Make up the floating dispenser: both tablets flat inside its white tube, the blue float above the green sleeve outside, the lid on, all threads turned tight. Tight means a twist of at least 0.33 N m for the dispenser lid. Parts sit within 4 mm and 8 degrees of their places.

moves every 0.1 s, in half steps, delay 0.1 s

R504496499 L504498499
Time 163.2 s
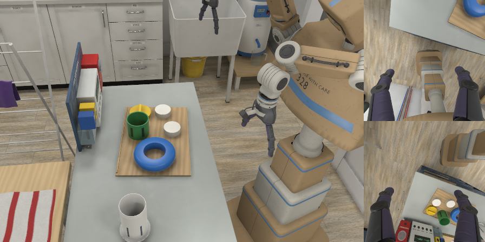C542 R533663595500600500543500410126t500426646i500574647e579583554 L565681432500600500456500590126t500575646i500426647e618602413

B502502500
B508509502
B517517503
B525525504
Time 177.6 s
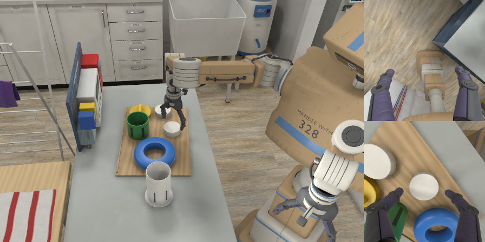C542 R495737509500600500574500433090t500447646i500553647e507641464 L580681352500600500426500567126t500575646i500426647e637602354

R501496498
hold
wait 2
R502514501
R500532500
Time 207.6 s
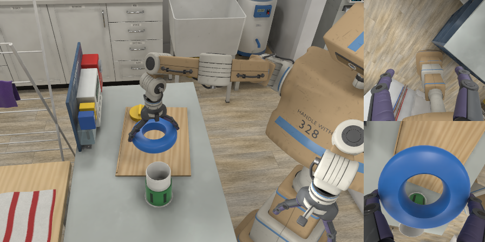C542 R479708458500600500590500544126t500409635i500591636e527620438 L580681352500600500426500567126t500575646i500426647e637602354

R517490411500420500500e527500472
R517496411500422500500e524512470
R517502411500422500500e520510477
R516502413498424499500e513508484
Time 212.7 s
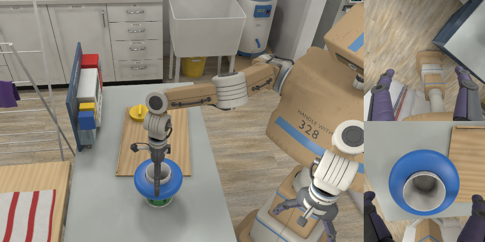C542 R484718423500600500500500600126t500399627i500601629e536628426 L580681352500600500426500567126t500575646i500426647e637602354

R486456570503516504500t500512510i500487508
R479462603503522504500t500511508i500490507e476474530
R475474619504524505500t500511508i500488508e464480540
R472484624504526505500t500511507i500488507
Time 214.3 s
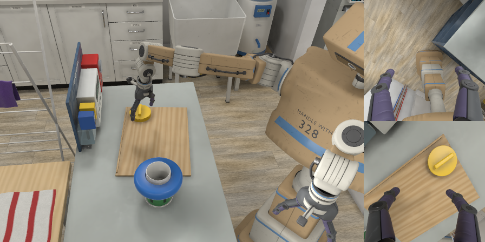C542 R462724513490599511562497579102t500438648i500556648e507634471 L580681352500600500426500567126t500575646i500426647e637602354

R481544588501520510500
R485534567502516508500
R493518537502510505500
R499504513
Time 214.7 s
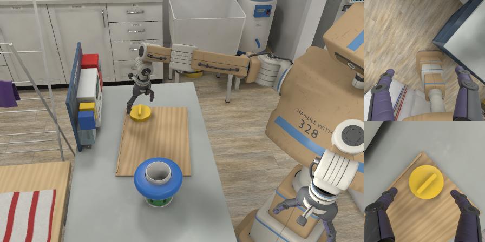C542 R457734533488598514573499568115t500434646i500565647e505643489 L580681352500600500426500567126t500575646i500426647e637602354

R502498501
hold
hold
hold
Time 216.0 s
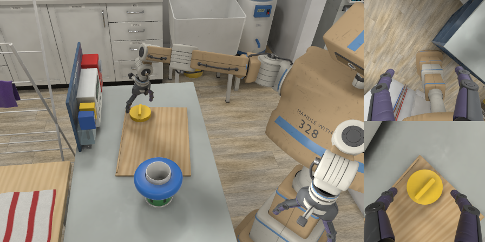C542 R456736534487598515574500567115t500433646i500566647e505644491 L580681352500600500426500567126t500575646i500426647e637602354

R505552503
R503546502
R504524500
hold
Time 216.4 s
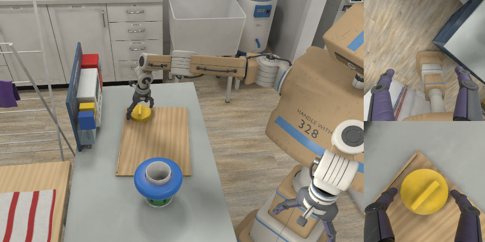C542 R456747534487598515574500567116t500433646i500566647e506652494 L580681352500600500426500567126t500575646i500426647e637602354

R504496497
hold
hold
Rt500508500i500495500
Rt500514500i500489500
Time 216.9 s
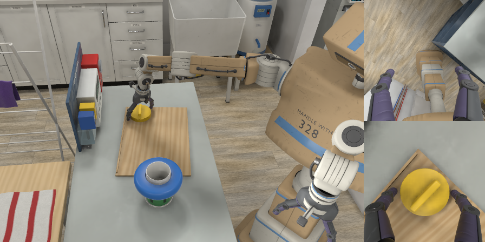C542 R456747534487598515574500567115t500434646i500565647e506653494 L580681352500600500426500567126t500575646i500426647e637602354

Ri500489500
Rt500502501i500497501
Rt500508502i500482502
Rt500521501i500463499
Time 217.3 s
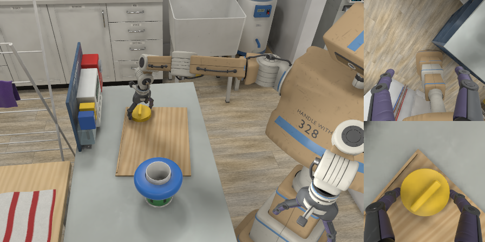C542 R456747534487598515574500567099t500443646i500559647e506653494 L580681352500600500426500567126t500575646i500426647e637602354

R506494497500498500500t500531498i500451493
R508482486499490497500t500532498i500453494
R510466469500480496500t500535496i500451491e495472472
R517458441500458491500t500535496
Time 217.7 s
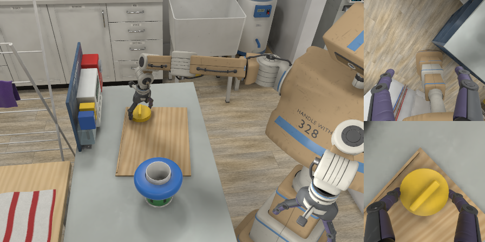C542 R457745532487598514571499571094t500444647i500555648e505652493 L580681352500600500426500567126t500575646i500426647e637602354

R525460418501438487500
R528458405502426485500
R527456403502424485500
R528452405499422486500
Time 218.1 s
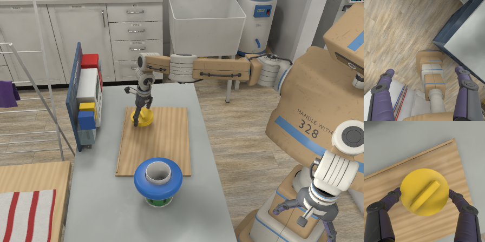C542 R461737515490599510533494594093t500446647i500555648e505645477 L580682351500600500426500567126t500575646i500426647e637602354

R528450408497422485500
R526448412496424486500e517466445
R525446411495424488500e521448454
R526442409494420490500e524438461
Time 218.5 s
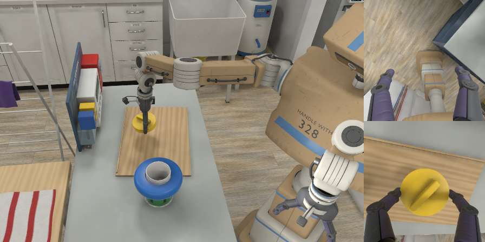C542 R466727496495600504477495597094t500445647i500556647e508640462 L580681352500600500426500567126t500575646i500426647e637602354

R526440412494422490500e526442466
R526442412493424492500e527446472
R526446409493424492500e530446475
R527452407492422493500e529454477
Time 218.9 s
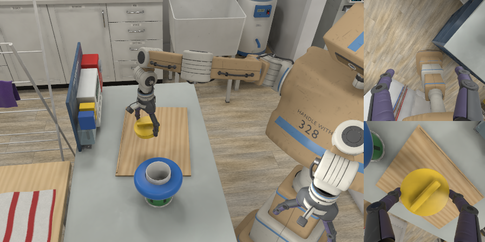C542 R471715477500600498428501570094t500445647i500556647e514627453 L580682352500600500426500567126t500575646i500426647e637602354

R527458407491422495500e528462479
R528466405489424496500e525474480
R528470401488424498500e522480480
R527478398487424499500e521486479
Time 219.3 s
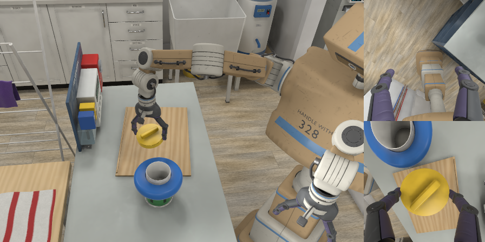C542 R475708459504600494404506527094t500445647i500556647e521619447 L580681352500600500426500567126t500575646i500426647e637602354

R528484397486424501500e517492482
R529494399486426501500e511506481
R528500401485426503500e506514481
R523502417486438504500
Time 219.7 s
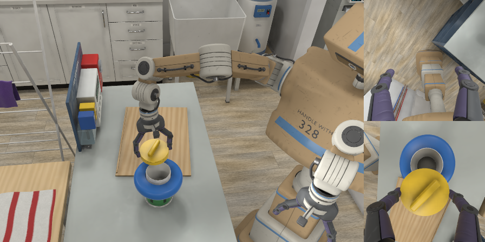C542 R481706435510599488407505465094t500445647i500556647e526617442 L580681352500600500426500567126t500575646i500426647e637602354

R521504434487450502500
R514502462493472501500
R508500486497488501500
hold
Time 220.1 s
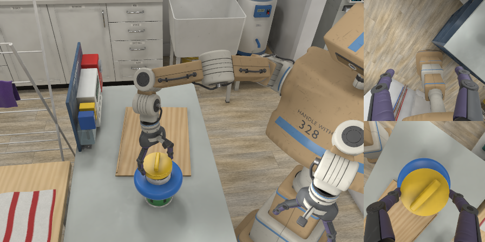C542 R484707423513598485422501438094t500445647i500556647e527619439 L580681351500600500426500567126t500575646i500426647e637602354

hold
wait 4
R505498503
hold
hold
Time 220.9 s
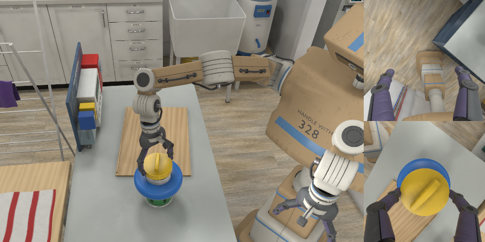C542 R484707423512598485422500438094t500445647i500556647e527620438 L580681352500600500426500567126t500575646i500426647e637602354

hold
R506506501
R507516504
R507518504
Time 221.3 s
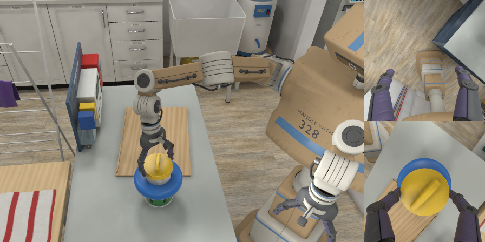C542 R484709423513598485422501438094t500445647i500556647e527620438 L580681352500600500426500567126t500575646i500426647e637602354

R506516501
R504516500
R504516500501500503500
R505508498510500510500
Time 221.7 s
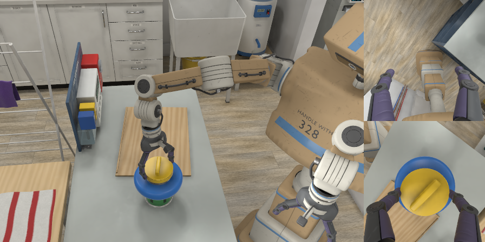C542 R484713423512598485422500438094t500445647i500556647e526623437 L580681352500600500426500567126t500575646i500426647e637602354

R508500498523500517500
R506498497523500517500
R505498498516500513500
R504498500510500508500
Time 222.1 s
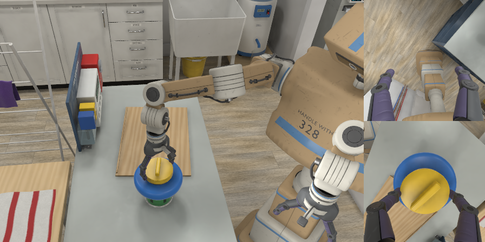C542 R484714423502600497422500438094t500446647i500556647e534624429 L580681351500600500426500567126t500575646i500426647e637602354

hold
hold
R504498500500546500500
R504500500500590500500e493484512
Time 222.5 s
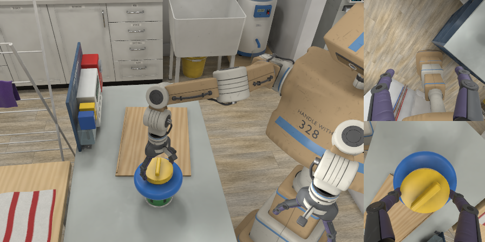C542 R484714423500600500420500440094t500446647i500556647e536624427 L580681352500600500426500567126t500575646i500426647e637602354

R504500500500610500500
R503500499500610500500
R503500499500608500500
R502500501500610500500e495502504
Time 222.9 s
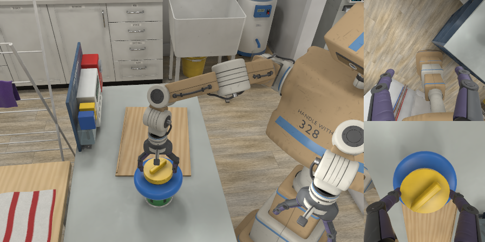C542 R484714423500600500401500514094t500446646i500556647e536620429 L580681352500600500426500567126t500575646i500426647e637602354

R503500502500610500500
R502500501500610500500e496508500
R502500501501612498500e494510499
R503500502501610498500t500532497
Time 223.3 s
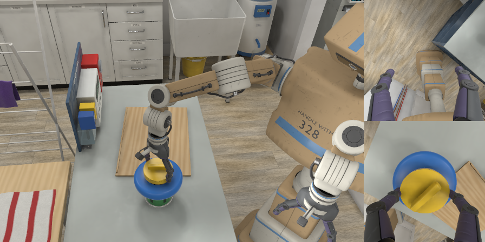C542 R484714423500600499441500580094t500445646i500556647e536620430 L580681351500600500426500567126t500575646i500426647e637602354

R503500502500610500500e495506502
R503500502500608500500e497512498
R503500502500608500500
R503500502500610500500e491504504
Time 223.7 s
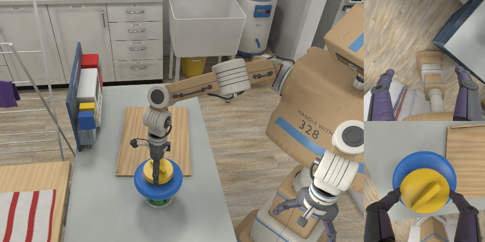C542 R484714423500600500516500599094t500445646i500556647e536620429 L580681351500600500426500567126t500575646i500426647e637602354

R503500502500610500500e494510499
R503500502500610500500
R503500502498610499500i500451492e491504504
R503500504498610499500e493510501
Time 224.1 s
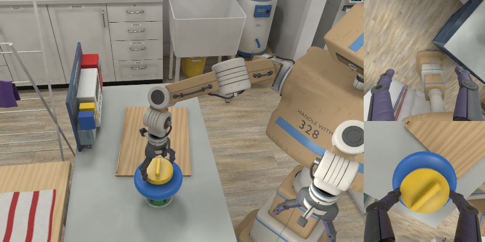C542 R484714423499600500582500557094t500445646i500556647e536620430 L580681351500600500426500567126t500575646i500426647e637602354

R503500502500612500500
R503500502500610500500e494504503
R505500503498608499500e496508500
R505500503500608500500
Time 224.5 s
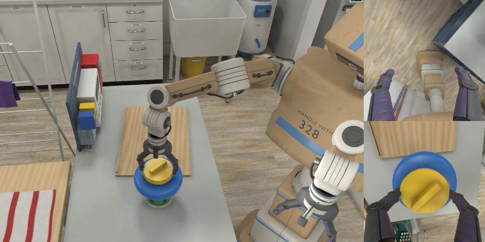C542 R484714423500600500598500480094t500445646i500556647e535620430 L580681352500600500426500567126t500575646i500426647e637602354

R505500503500610500500e496502503
R505500503500608500500e496506500
R505500503500608500500
R503500502500610500500
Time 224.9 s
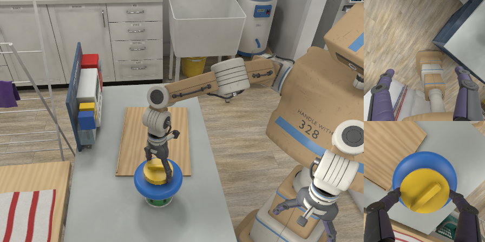C542 R484714423500600500554500416094t500445646i500556647e535620430 L580681352500600500426500567126t500575646i500426647e637602354

R506500501499612502500
R506500501499604502500
R504500500500564500500
hold
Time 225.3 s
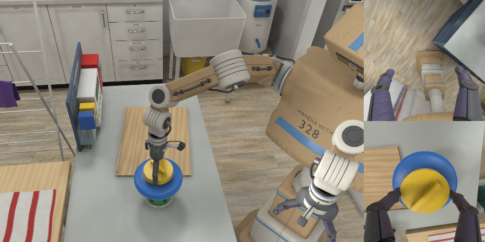C542 R484715423500600500482500402094t500445646i500556647e535617432 L580681352500600500426500567126t500575646i500426647e637602354

R504500500500504500500
hold
Rt500524499i500462497
Rt500508501i500487501
R503498502t500499500i500501500
R503496502t500497500i500503500
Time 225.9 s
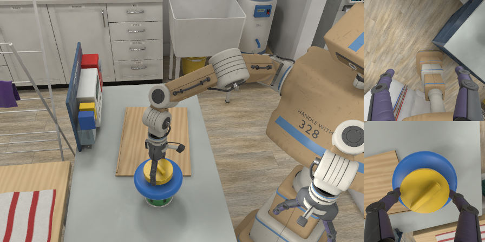C542 R484715423500600500477500403095t500445646i500556647e534616433 L580681352500600500426500567126t500575646i500426647e637602354

Rt500496500i500505501
R504492500t500490499i500509500
R504488500500498500500t500492500i500507500
R504480500500486500500t500496500i500501499
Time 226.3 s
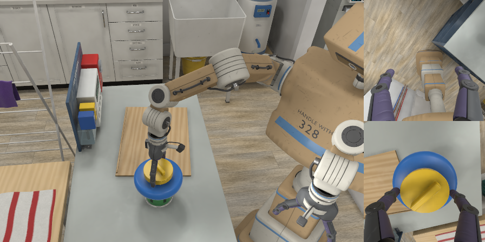C542 R484714423500600500478500403107t500439646i500562648e534616433 L580681352500600500426500567126t500575646i500426647e637602354

R503472502500470500500
R503462502499438502500
R504462500500418500500t500501500
R504474500500442500500i500501500
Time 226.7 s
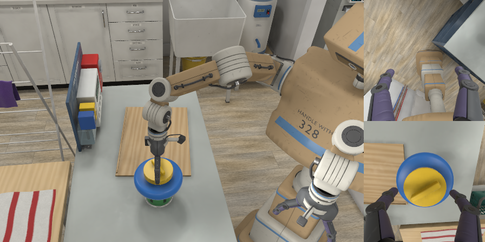C542 R484708423500600500510500400112t500435646i500563647e536614433 L580681352500600500426500567126t500575646i500426647e637602354

R502490501500478500500
hold
R504498500
R504496500500494500500t500506500i500494500
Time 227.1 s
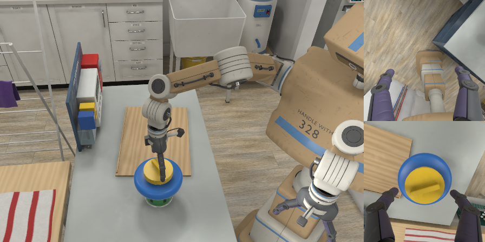C542 R484706423500600500527500404112t500436646i500564647e537614433 L580681352500600500426500567126t500575646i500426647e637602354

R504488500500458500500t500512500i500488500
R504484500500420500500
R504486500500402500500t500507500i500489500
R503492499500398500500t500504500i500488500
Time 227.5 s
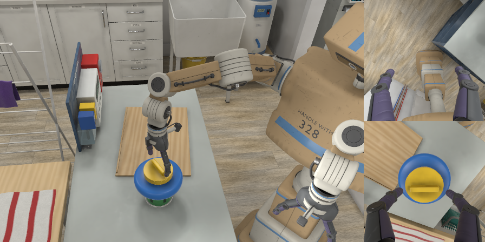C542 R484705423500600500562500421091t500447646i500554647e537614432 L580681352500600500426500567126t500575646i500426647e637602354

R502496501500398500500t500504500i500488500
R503498502500396500500t500506500i500488500
R503498502500396500500t500508500i500488500
R504496500499396502500t500508500i500495500e497512496
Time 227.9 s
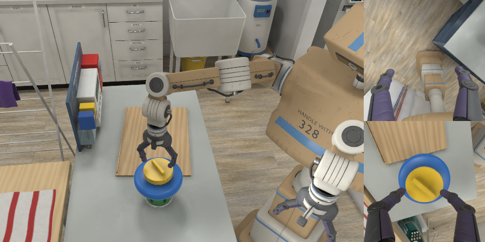C542 R484704423500600500599500484071t500452646i500540647e537618429 L580681352500600500426500567126t500575646i500426647e637602354

R504498500499398502500t500508500i500495500e496502503
R504496500500396500500t500508500i500496500
R503496502500398500500t500502499i500494499e494502503
R504498500500398500500t500512498i500479495e495498504
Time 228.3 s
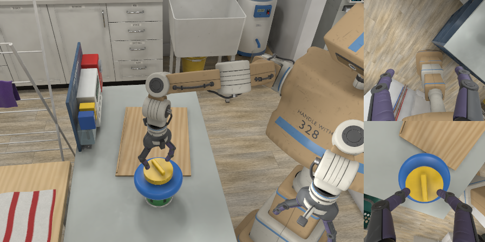C542 R484704423500600500583500555055t500462646i500534647e537620429 L580681352500600500426500567126t500575646i500426647e637602354

R504496500500396500500t500504499i500495499
R503496502500398500500t500515498i500483496e496502503
R503496502499398502500t500499501i500510502
R504496500499398502500i500510502e496500503
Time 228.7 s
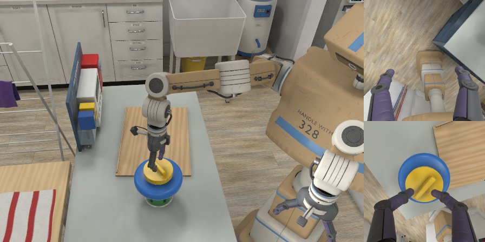C542 R484704423500600500523500597030t500473645i500519644e537619429 L580681352500600500426500567126t500575646i500426647e637602354

R504498500500398500500
R504496500500396500500e493500505
R503498502500398500500e495498504
R504496500500398500500e495500504
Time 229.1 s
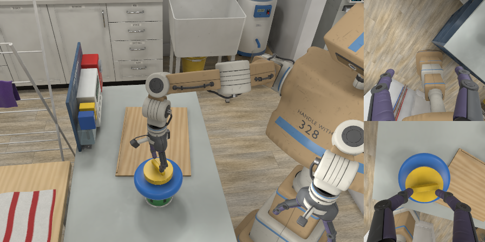C542 R484704423500600500450500587047t500468646i500531646e537620429 L580681352500600500426500567126t500575646i500426647e637602354

R505498503500398500500e496502503
R504496500500402500500
R504496500500432500500e495504502
R504498500500466500500
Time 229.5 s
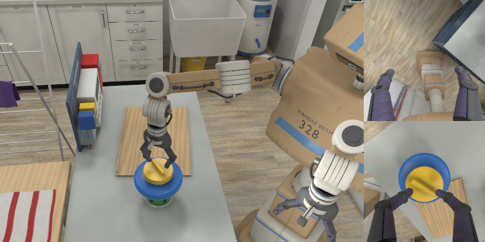C542 R484704423500600500406500534047t500468646i500532646e537620429 L580681352500600500426500567126t500575646i500426647e637602354

R503496502500488500500
R503496502500496500500
hold
hold
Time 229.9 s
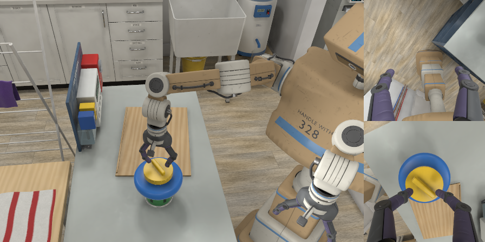C542 R484704423500600500403500524047t500468646i500532646e537619429 L580681352500600500426500567126t500575646i500426647e637602354

R503514502
R503530502500504500500
R504530500500514500500
R504522500499532502500
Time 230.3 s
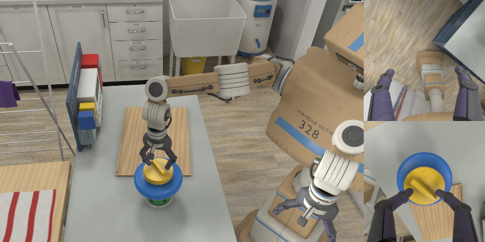C542 R484709423501600500404501526047t500468646i500532646e536621428 L580681352500600500426500567126t500575646i500426647e637602354

R504510500499562502500
R506504501500588500500e494488510
R505506503500602500500
R505506503500606500500
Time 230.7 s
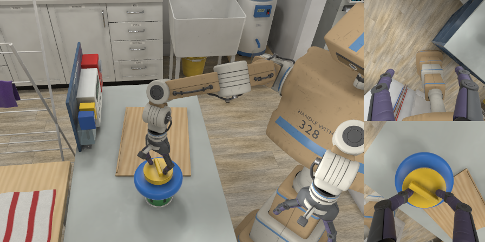C542 R484710423500600500427500568047t500468646i500532646e536621429 L580681352500600500426500567126t500575646i500426647e637602354

R505504503501606498500
R505504503501606498500t500498500e491498509
R504504500500606500500t500498501i500501502e495506502
R504504500500606500500e497508498
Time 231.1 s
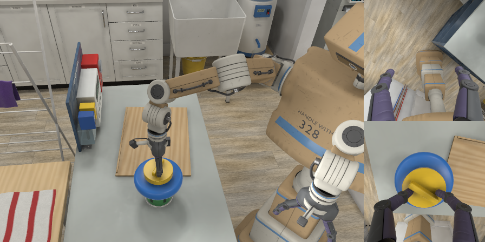C542 R484710423500600500485500599047t500468646i500532646e536618431 L580681351500600500426500567126t500575646i500426647e637602354

R504504500500604500500
R504506500500606500500i500501501e496506500
R504506500498606499500e497512496
R504506500498606499500
